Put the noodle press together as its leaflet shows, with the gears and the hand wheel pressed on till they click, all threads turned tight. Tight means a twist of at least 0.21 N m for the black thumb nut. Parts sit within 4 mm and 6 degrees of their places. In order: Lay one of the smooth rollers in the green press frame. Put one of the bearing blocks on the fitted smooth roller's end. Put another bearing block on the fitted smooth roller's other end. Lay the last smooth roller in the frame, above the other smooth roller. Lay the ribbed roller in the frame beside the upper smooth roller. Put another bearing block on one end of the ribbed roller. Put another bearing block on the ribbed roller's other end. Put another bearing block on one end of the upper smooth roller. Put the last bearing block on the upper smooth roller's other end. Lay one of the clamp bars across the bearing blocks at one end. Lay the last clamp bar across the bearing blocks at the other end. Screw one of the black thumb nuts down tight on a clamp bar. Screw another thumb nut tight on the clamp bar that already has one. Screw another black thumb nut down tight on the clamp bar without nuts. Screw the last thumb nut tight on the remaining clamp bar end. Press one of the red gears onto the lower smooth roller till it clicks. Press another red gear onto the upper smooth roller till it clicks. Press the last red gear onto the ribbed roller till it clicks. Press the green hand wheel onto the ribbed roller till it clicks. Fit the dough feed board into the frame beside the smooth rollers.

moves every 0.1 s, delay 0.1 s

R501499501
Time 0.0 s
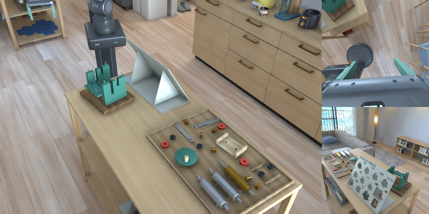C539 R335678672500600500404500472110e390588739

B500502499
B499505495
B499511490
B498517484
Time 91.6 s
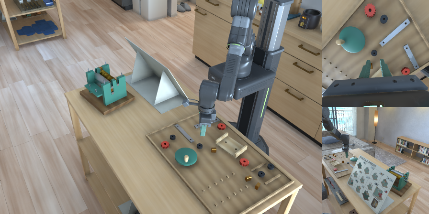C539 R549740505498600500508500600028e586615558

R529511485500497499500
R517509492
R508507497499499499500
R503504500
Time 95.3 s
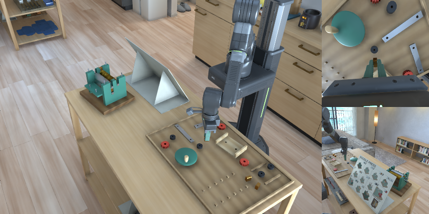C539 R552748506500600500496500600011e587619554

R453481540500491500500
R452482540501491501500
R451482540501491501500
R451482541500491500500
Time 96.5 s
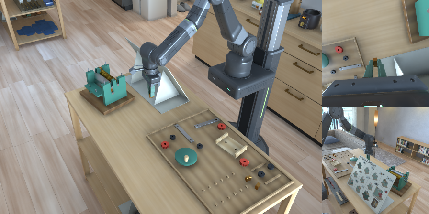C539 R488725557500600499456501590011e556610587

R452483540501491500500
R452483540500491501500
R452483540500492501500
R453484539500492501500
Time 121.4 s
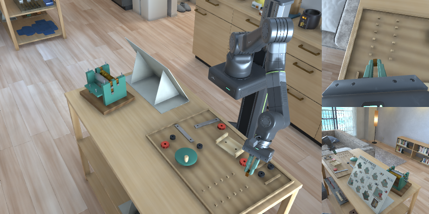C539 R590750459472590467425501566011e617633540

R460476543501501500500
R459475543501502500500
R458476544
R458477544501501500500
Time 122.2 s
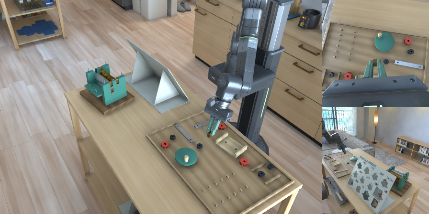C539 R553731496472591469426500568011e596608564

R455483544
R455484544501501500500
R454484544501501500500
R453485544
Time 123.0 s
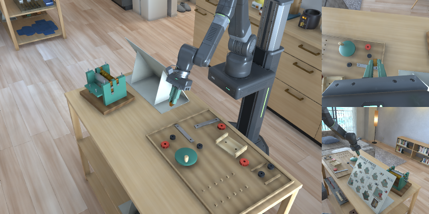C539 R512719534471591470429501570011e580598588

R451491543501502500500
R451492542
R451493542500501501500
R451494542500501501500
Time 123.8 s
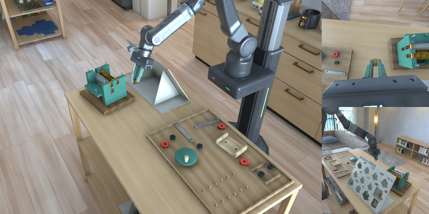C539 R468713570470591471431500572011e559602603

R450498540500501501500
R450500540
R451501540500501501500
R451501540
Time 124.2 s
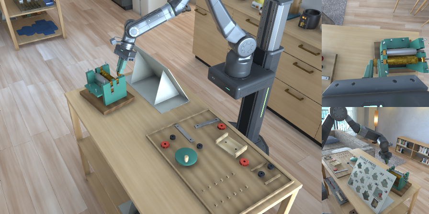C539 R446713587469591471432500573011e545609610

R452501539499502501500
R453503537
R455504536
R458505533500501501500
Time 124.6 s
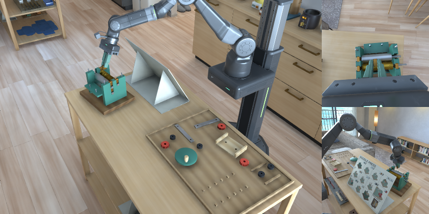C539 R425715604469590471433501574011e530621617

R467507527
R477508519
R488508510
R497508503
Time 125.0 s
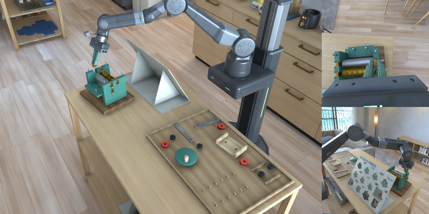C539 R411719615468590471433501575011e519635623

R501504500
hold
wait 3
R503499498
hold
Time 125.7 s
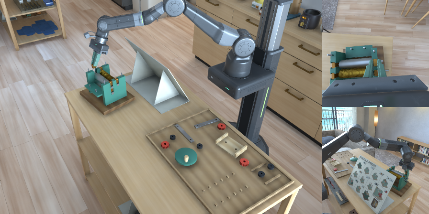C539 R410721615468590471433500575011e518637623

hold
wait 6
R501500500
R501502500500501501500
R501504499501501502500
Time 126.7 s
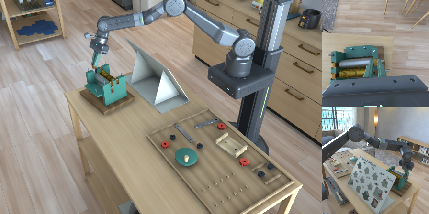C539 R411721615468590471433500575011e518637623

R502504499
R501504500
R501504500
R501504500
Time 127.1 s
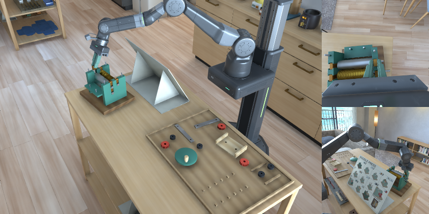C539 R411723615466590472434499575011e518637622

R502504500
R502505500
hold
hold
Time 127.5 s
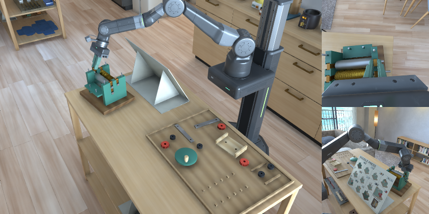C539 R411726615466590472434499575011e517638622

hold
R501498500500500500510
hold
hold
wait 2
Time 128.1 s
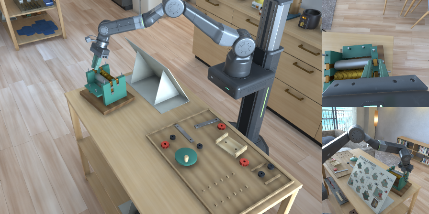C539 R411726615466590472434499575021e517638622

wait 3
R507491499501500500500
R514484496501499500500
R524484481502496498500
R533490465503493496515
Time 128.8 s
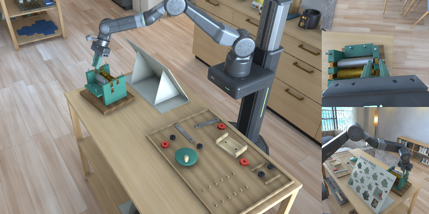C539 R413723614466590472434498575021e520635622

R537493455505492496500
R539494453505491495500
R541495453505490495500
R543498454505490496500
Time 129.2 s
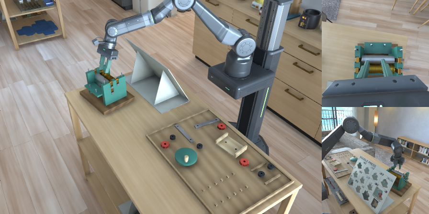C539 R428719597475593475425498566036e528625613

R545500455505488496500
R546502456505487496500
R547504458505486496500
R548507460505485497500
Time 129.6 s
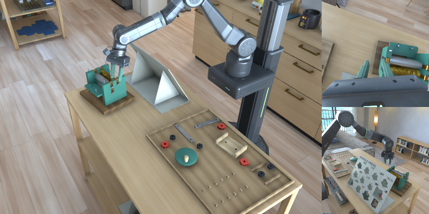C539 R447720577485596478415498552036e537618602

R549509462505484497500
R550511464505483497500
R551512466505482498500
R552513467504481499500
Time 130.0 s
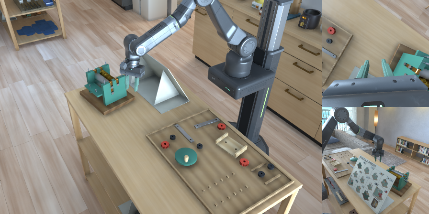C539 R468724560493598484405499530036e546614593

R552515469504481499500
R551516471504480499500
R552518472504480499500
R553519473504479500500
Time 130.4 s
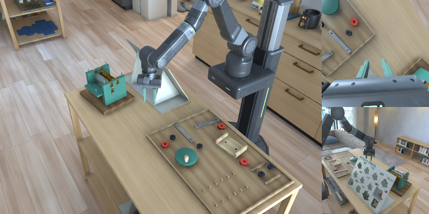C539 R491731547499599489400499501036e555612584

R552520475504479500500
R551521477504479500500
R548521478503480501500
R544519480503482501500
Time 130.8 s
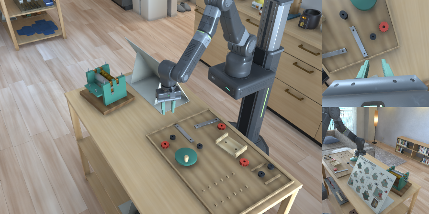C539 R513740535501600496405499470036e564612574

R535516485502486501500
R525513490501490501500
R514511495500494500500
R506508498
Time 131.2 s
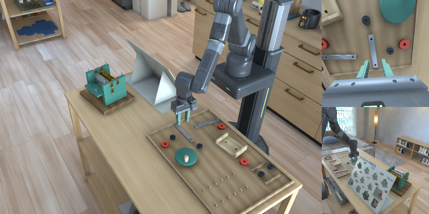C539 R529747528499600499414499449036e571615566

R502504500500499500500
hold
hold
hold
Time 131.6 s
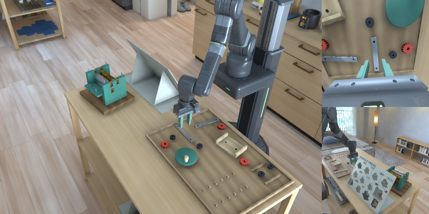C539 R530750527499600500415499447036e571616564

hold
hold
hold
R499499502
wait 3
R501511501
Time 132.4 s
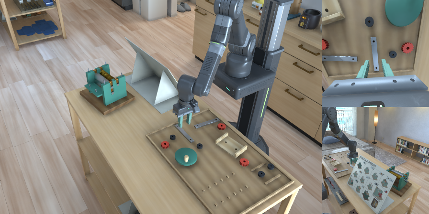C539 R530750528499600500415499447036e571616564

R500522501500500499500
R500526501
R500525501
R501519501
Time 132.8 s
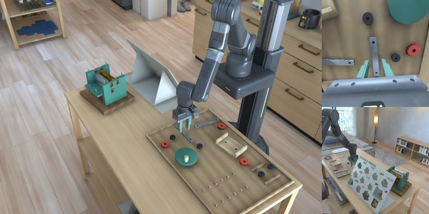C539 R530759527500600500415500447036e568621560

R501512501
R501505501
R500501501
hold
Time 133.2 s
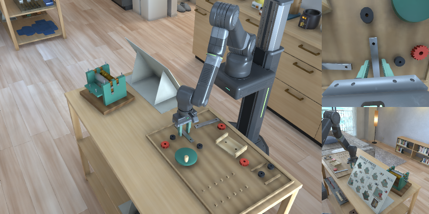C539 R530764527500600500415500447036e567625557

R500499501500500500472
hold
hold
hold
hold
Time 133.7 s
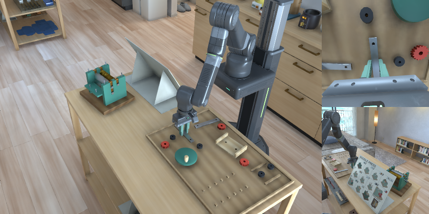C539 R530764527500600500415500447019e567625557

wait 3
R497488502500501500500
R492475505500504500500
R479466511500509500500
R466462516500514500500
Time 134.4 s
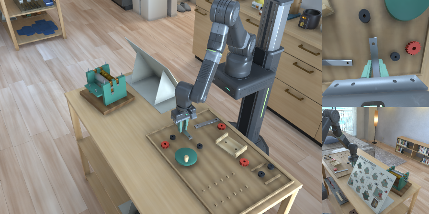C539 R527757529500600500413500451019e567622560

R456462520500518500500
R452464523500520500500
R450466525500521500500
R450468527500521500500
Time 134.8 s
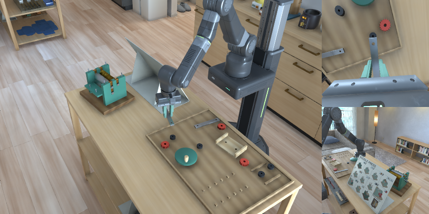C539 R508741537501600500403500477019e562616572

R450470529500522501500
R450472532500522501500
R450474534500522500500
R450477536500522500500
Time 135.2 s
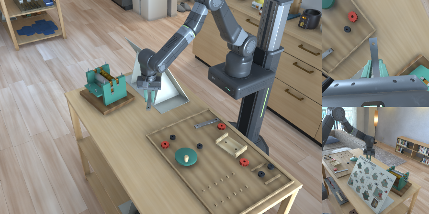C539 R486729550500600499400500510019e553614582

R451479538501522500500
R453481540501523501500
R454484542500523501500
R454486543500522500500
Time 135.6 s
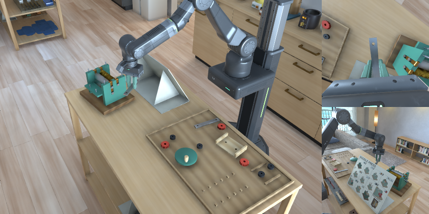C539 R464720567500600500410500543019e543617590

R456489543500521500500
R459492540500520501500
R467496532500516501500
R477500524500512500500
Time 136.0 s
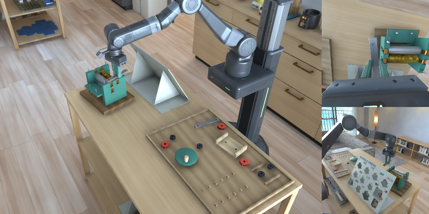C539 R445716585500600500427500569019e532625599

R487504514500507500500
R495506506500503501500
hold
hold
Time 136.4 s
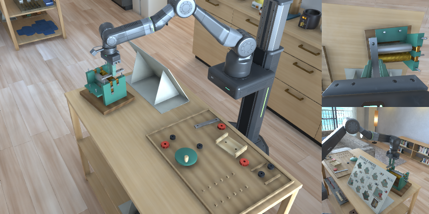C539 R439719590500600500434500575019e527630602

hold
hold
R501499499
R502499498
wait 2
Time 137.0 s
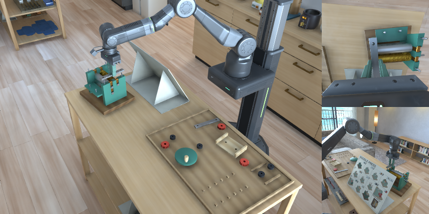C539 R439719590500600500434500575019e527630602

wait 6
R502499500
R502502501
R502503502
R502504502
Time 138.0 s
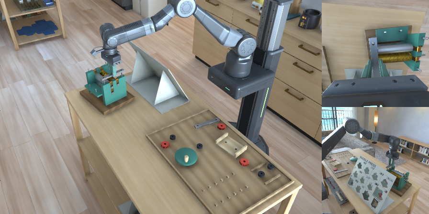C539 R440719590500600500434500575019e527630602

R502504500
R502504500
R501504500
R501504500
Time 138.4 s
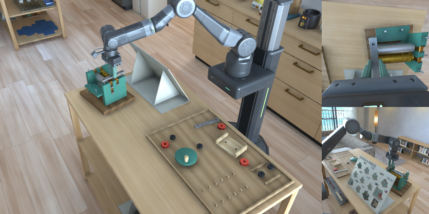C539 R440722590500600500434500575019e526630602

R501504500
R502504500
R502505500
R501505500
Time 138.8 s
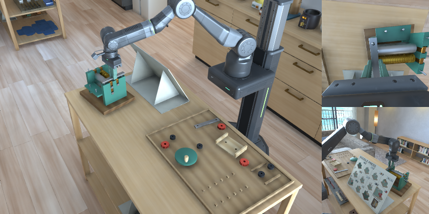C539 R440724590500600500434500575019e526631601

R501504500
R501504500
hold
hold
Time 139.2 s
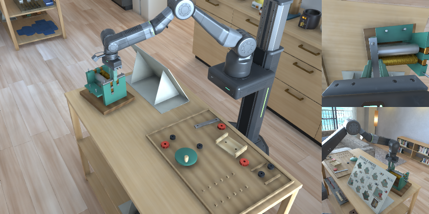C539 R440727590500600500434500575019e525632601

R501500500501500500510
R501499500
R502499499500500500500
hold
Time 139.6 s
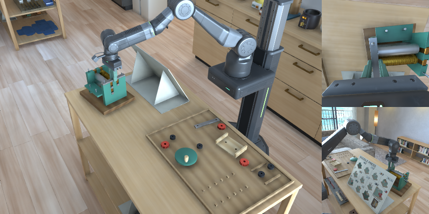C539 R440727590500600500434500575025e525633601

hold
hold
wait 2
R502488499
R506477494
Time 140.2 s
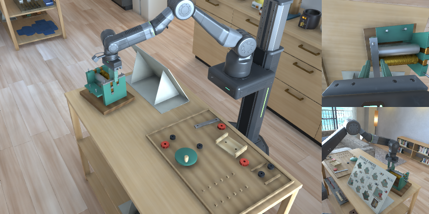C539 R440727590500600500434500575029e525632601

R518476480500502500500
R529484465500503500507
R536494455500504500500
R540503452500504500500
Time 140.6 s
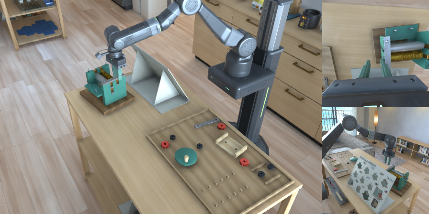C539 R449718579500600500436500577029e532626598

R544508454500504500500
R548510458500504500500
R551512464500504500500
R554513470499504499500
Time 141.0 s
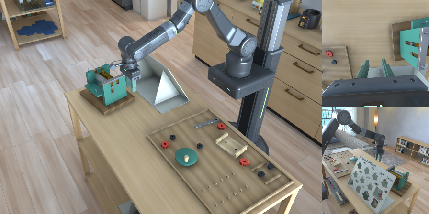C539 R468722560499600501441499581036e543619589

R557513475499504499500
R559514480500504500500
R561514484500504500500
R561514488500504500500
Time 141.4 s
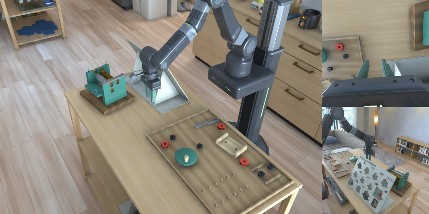C539 R493729549500600501446499584036e555612583

R562514493499504499500
R562515496499503499500
R562514498500503500500
R562514500500503500500
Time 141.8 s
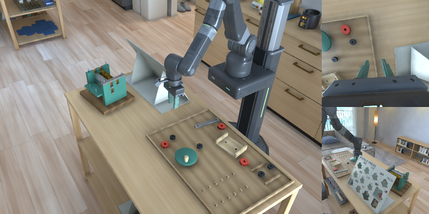C539 R520736546500600500451500587036e568606580

R562514502500503499500
R561515504500503499500
R558515504499503499500
R554514504499503499500
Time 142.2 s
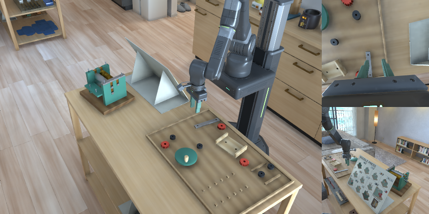C539 R547742547500600500455500589036e580603577

R543513504
R531511503500501500500
R518509502
R509508502
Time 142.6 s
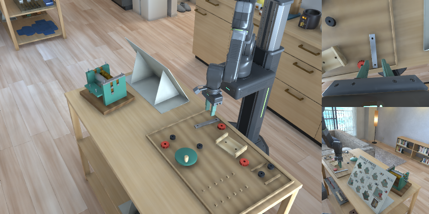C539 R564748548499600500458500591036e589603573

R503505501
hold
hold
hold
hold
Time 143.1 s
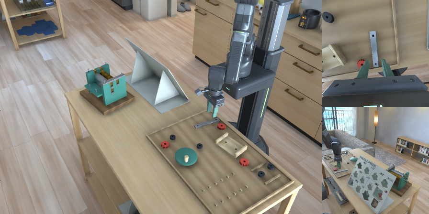C539 R565750548500600500458500591036e590605570

hold
hold
R499500502
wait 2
R500499502
hold
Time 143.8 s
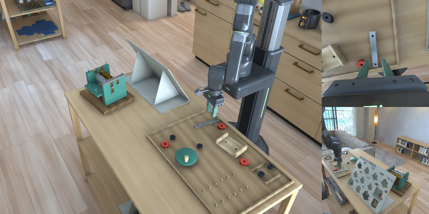C539 R565750549500600500458500591036e590605570

R500501501
R501511500
R502521500500501500500
R502526500
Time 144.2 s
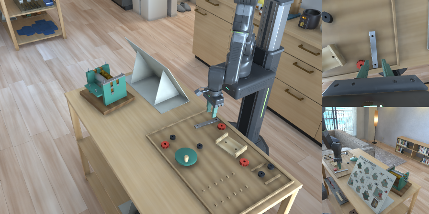C539 R565752549500600500458500591036e589606569

R501525500
R501519501
R500512501
R500506501
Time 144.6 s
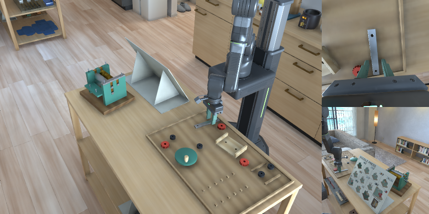C539 R565762548500600500458500591036e586614559

hold
hold
R500499501500500500472
hold
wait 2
